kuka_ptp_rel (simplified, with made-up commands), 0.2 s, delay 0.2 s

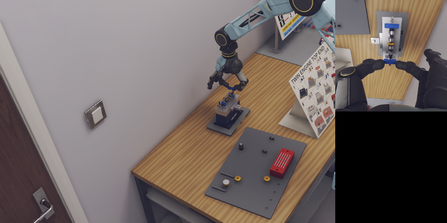R joints 10 45 5 87 -5 48 -10, 810 -79 166, 0 0 -100, 99 13 0, 26, tips 0 -28 158, 30 95 176, 0 21 160, -30 95 176. Torso joints 557. Camera -174 1180 1424, 58 -50 -65, -73 -66 -14

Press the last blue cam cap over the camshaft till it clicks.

PTP_REL {A1 0.47, A2 0.25, A3 0.35, A4 0.04, A5 0.37, A6 -0.37, A7 -0.47}
GRIP(11.0)
